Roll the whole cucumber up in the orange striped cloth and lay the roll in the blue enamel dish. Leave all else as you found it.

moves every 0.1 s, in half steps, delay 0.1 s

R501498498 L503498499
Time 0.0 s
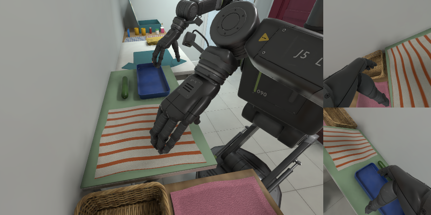C540 R508567414500600500414500450096t515488623i521606624m504606625r487607622l472604602e590513474 L510564305500600500586500551096t515512623i521394624m504394625r487393622l472396602e579530255

B495499494
B483497480
B467494461
B454492447
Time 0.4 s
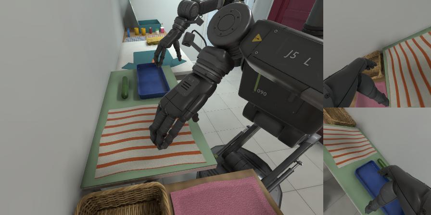C540 R512567419501600501412501453096t515488623i521606624m504606625r487607622l472604602e594513477 L510565311501600501588499548096t515512623i521394624m504394625r487393622l472396602e578530258

B447491440
B449491442
B457493450
B472495467
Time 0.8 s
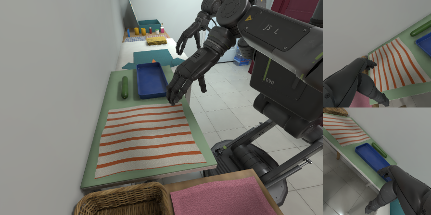C540 R542567452500600499405499468096t515488623i521606624m504606625r487607622l472604602e630514492 L522563345500600499595501532096t515512623i521394624m504394625r487393622l472396602e578530279

B489498486
hold
hold
R500498500
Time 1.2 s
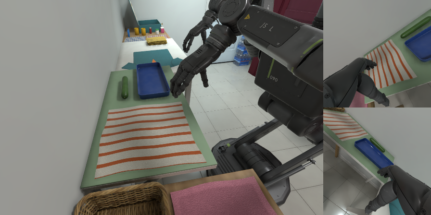C540 R548567457500600500404500472096t515488623i521606624m504606625r487607622l472604602e641513496 L523564351500600500596500528096t515512623i521394624m504394625r487393622l472396602e578531286

hold
hold
hold
hold
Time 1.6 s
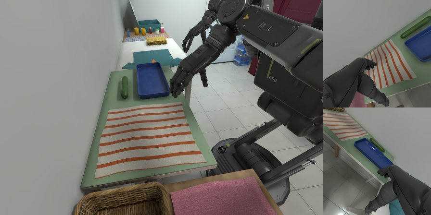C540 R548567457500600500404500472096t515488623i521606624m504606625r487607622l472604602e642514496 L524564352500600500596500528096t515512623i521394624m504394625r487393622l472396602e578530286

hold
hold
hold
hold
R497496501
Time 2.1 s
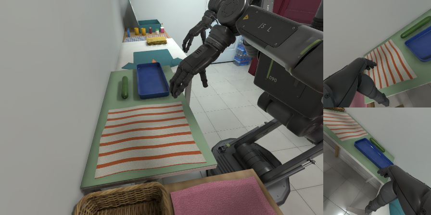C540 R548567457500600500404500472096t515488623i521606624m504606625r487607622l472604602e642513496 L524564351500600500596500528096t515512623i521394624m504394625r487393622l472396602e578530286

R490494502501498503500
R482490504500498504500e485516515
R475488509501498507500e479526523
R467486512501496507500e473530529
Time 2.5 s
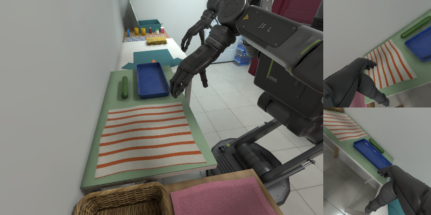C540 R545566458498600500404498471096t515488623i521606624m504606625r487607622l472604602e641514497 L524564351500600500596500528096t515512623i521394624m504394625r487393622l472396602e578530286

R459484514502496510500e465530529
R451480515501496512500e459536530
R444478516500496513500e452544531
R439478518500496513500e445548532
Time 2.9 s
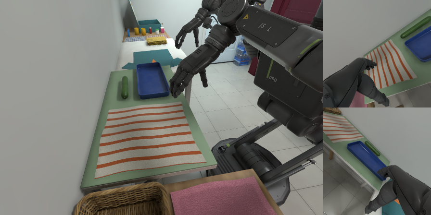C540 R536563461491600500406492468096t515488623i521606624m504606625r487607622l472604602e634521503 L524564351500600500596500528096t515512623i521394624m504394625r487393622l472396602e578530286

R432480518501498514500e436554532
R426478520501500514500e429556528
R421480517500500513500e420560523
R415480516497502514500e415562516
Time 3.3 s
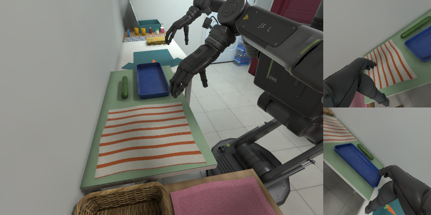C540 R521559465482598500407483467096t515488623i521606624m504606625r487607622l472604602e621531509 L524564351500600500596500528096t515512623i521394624m504394625r487393622l472396602e578530286

R410484512497502514500e405566509
R408486508496504512500e404566502
R406490503495506509500e398562492
R404496497495506509500
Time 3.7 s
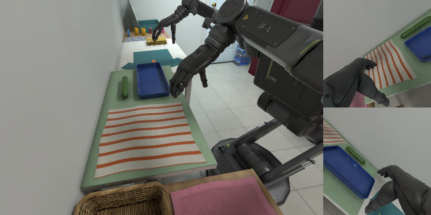C540 R502556468474597497408475469096t515488623i521606624m504606625r487607622l472604602e602545511 L524564351500600500596500528096t515512623i521394624m504394625r487393622l472396602e578530286

R404498490495506506500
R406504482495508504500
R407508471495508502500e394550449
R410512460496508498500
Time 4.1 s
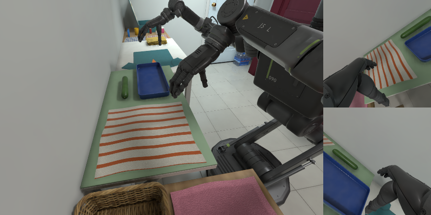C540 R482557465471596494408471475096t515488623i521606624m504606625r487607622l472604602e580557505 L524564351500600500596500528096t515512623i521394624m504394625r487393622l472396602e578530286

R415516451496508495500
R422520441497506494500e407534424
R429522433497506492500e414528419
R438524424498504490500e419524412
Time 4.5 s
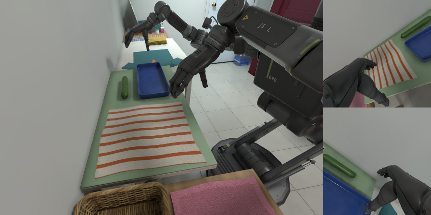C540 R465561455475597492405474480096t515488623i521606624m504606625r487607622l472604602e561564492 L524564351500600500596500528096t515512623i521394624m504394625r487393622l472396602e578530286

R447522420499504488500e429514411
R456522416502502488500e438510411
R464520413504502488500e446504413
R473522414504502488500e453502414
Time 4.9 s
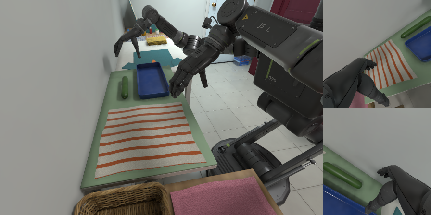C540 R454567439484598493403483482096t515488623i521606624m504606625r487607622l472604602e546567474 L524564351500600500596500528096t515512623i521394624m504394625r487393622l472396602e578530286

R479518415504500488500e462500417
R487516421504500488500e467496421
R493512427506500489500e475494428
R497510433506500489500e481494433
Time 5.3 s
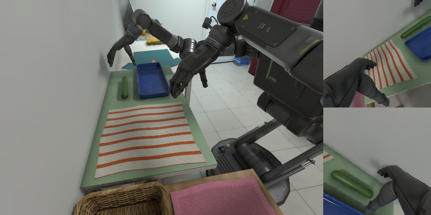C540 R451571422493600495402492482096t515488623i521606624m504606625r487607622l472604602e538567457 L524564351500600500596500528096t515512623i521394624m504394625r487393622l472396602e578530286

R500508439506498492500e485494442
R503506452505498494500e489496456
R504502462e493498467
R503502472502500496500
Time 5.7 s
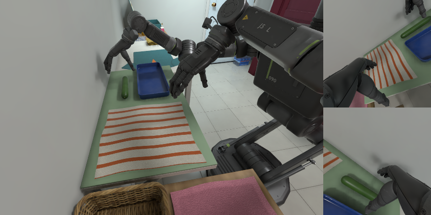C540 R450573411499600499402499481096t515488623i521606624m504606625r487607622l472604602e535566446 L524564351500600500596500528096t515512623i521394624m504394625r487393622l472396602e578530286

R504500484
hold
hold
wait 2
R504496497
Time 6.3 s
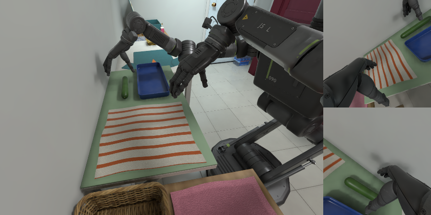C540 R451574409500600500402500481096t515488623i521606624m504606625r487607622l472604602e535566443 L524564351500600500596500528096t515512623i521394624m504394625r487393622l472396602e578530286

R505494498
R505494498
hold
hold
R504504497t500504501i500497501m500496500r500496500l500497502
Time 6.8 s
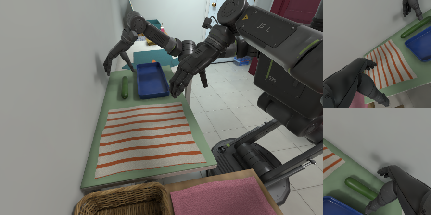C540 R451573408500600500402500481096t515488623i521606624m504606625r487607622l472604602e535566443 L524564351500600500596500528096t515512623i521394624m504394625r487393622l472396602e578530286

R504510497t500509501i500491501m500491500r500491500l500493504
R504518500t500511501i500489501m500488500r500488500l500491504
R504522500t500513500i500488500m500488500r500488500l501491504
R505528498t500512500i500489500m500488500r500488500l501492503
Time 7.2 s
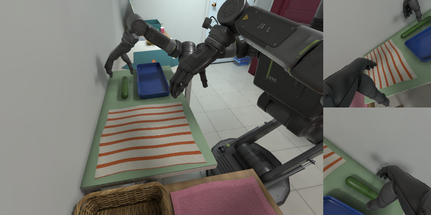C540 R451576409500600500402500481082t515498624i521595626m504596625r488596622l472596606e535568443 L524564351500600500596500528096t515512623i521394624m504394625r487393622l472396602e578530286

R505530498t500504500i500498500m500499500r500494500l500495502
R505532498t500509500i500495500m500496500r500496500l500495501
R504528500t500502500i500497500m500497500
R504524500t500506500i500498500m500497500
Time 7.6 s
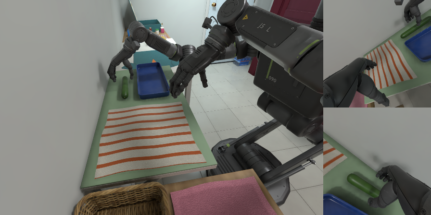C540 R452583408500600500402500481064t515509624i521587626m504589625r488587622l472588609e536572445 L524564351500600500596500528096t515512623i521394624m504394625r487393622l472396602e578530286

R504522500t500499500i500499500m500498500r500499500
R504520497
R503518499
R503518499
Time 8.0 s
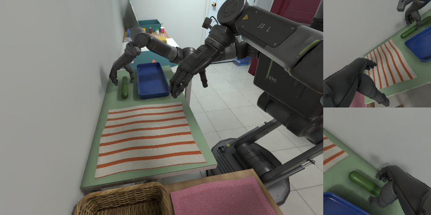C540 R452588408500600500402500481061t515509624i521586626m504586625r488586622l473588609e537576446 L524564351500600500596500528096t515512623i521394624m504394625r487393622l472396602e578530286

R503518499t500499500
R504518497
R503516499
R503514499
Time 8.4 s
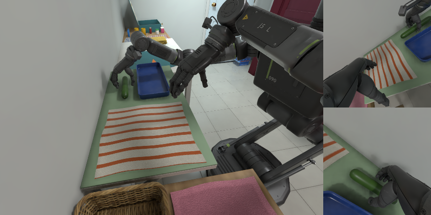C540 R452592408500600500402500481062t515508624i521585626m504586625r488586622l473588609e538578446 L524564351500600500596500528096t515512623i521394624m504394625r487393622l472396602e578530286

R503510499
R504506497
hold
hold
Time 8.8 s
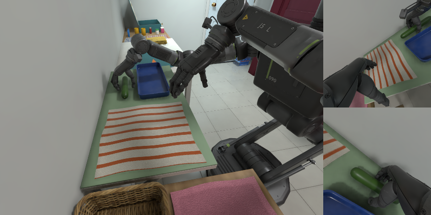C540 R452595409500600500402500481062t515508624i521585626m504586625r488586622l473588609e538580447 L524564351500600500596500528096t515512623i521394624m504394625r487393622l472396602e578530286

Rt500503500i500498500m500497500r500497500l500496500
Rt500508500i500492500m500492500r500492500l500490500
Rt500512500i500489500m500488500r500488500l500487500
Rt500511500i500488500m500488500r500488500l500487500
Rt500510500i500488500m500488500r500488500l500493500
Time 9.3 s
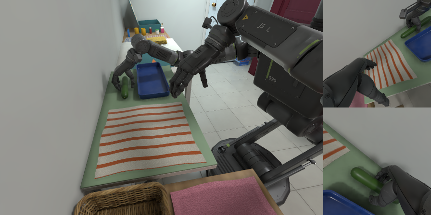C540 R452595408500600500402500481048t515515625i521578626m504578625r488579622l472578609e538580447 L524564351500600500596500528096t515512623i521394624m504394625r487393622l472396602e578530286

Rt500510500i500494500m500499500r500495500l500495500
Rt500500499i500499499m500500499r500495500l500497500
Rt500506498i500498499m500499499r500498499
Rt501510497i500494498m500496499
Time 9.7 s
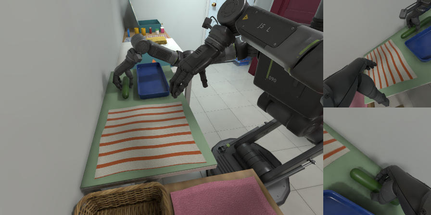C540 R452595408500600500402500481034t515522625i521570626m504571626r488570622l472570609e538580447 L524564351500600500596500528096t515512623i521394624m504394625r487393622l472396602e578530286

Rt501513497i500493498r500498499
Rt500513497i500492498m500496499l500499500
Rl500498500
Ri500493499
hold
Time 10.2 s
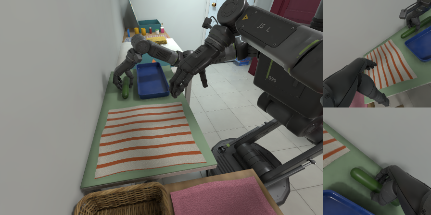C540 R452595408500600500402500481031t516523624i521570625m504570625r487569621l472567609e538580447 L524564351500600500596500528096t515512623i521394624m504394625r487393622l472396602e578530286

hold
R503468499 L504500488500502500500t500495501i500505501m500506500r500506500l500504502
R504440497 L505502473500504500500t500489501i500511501m500511500r500511500l500508504
R507414486 L505502455500508500500t500489501i500512501m500512500r500512500l500508504
R518414471 L506504442500512500500t500487500i500512500m500512500r500512500
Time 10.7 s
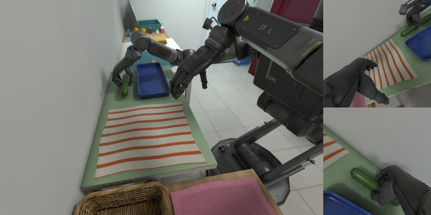C540 R452590409500600500402500481031t516523624i521570625m504570625r487569621l472567609e537577446 L524564349500600500596500527092t515507624i521400625m504400625r488399622l472400604e579531284

R532428444 L506506433500514500500t500497500i500500499m500501500r500506500l501505502
R546454420 L506508429500514500500t500489500i500505500m500503500r500506500l501507503
R556478403 L504508428500514500500t500497500i500502500m500502500r500502500l500507502
R558490399 L504508428500514500500t500496500i500506500m500505500r500504500e546520443
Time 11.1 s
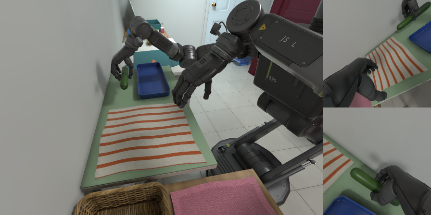C540 R457576399500600500402500481031t516523624i521570625m504570625r487569621l472567609e535572440 L524566337500600500598500519073t515496624i521408625m504407625r488410622l473407608e586535273

R558496397 L506506429502514501500m500505500
R558496399500502500500 L506506429502514501500t500489500i500506500m500503500
R559496400 L506506429500514500500t501475497i500512500m500506499
R557496401e500496444 L504506428500514500500t500502500i500499500m500501500
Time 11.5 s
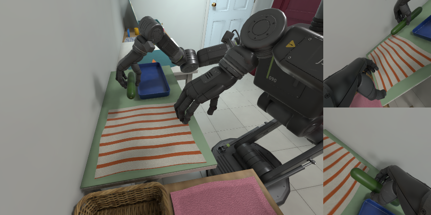C540 R469576378500600500402500482031t516523624i521570625m504570625r487569621l472567609e535574430 L525568322500600500600500509061t515490625i521415625m504413625r488414622l472412609e595539262

R557496401e498478456 L506506429500514500500i500496500
R557496401e496462464 L505508430499514502500t499515501
R559496400e496452464 L505506430499514502500
R557500404e497450462 L504508432500514500500
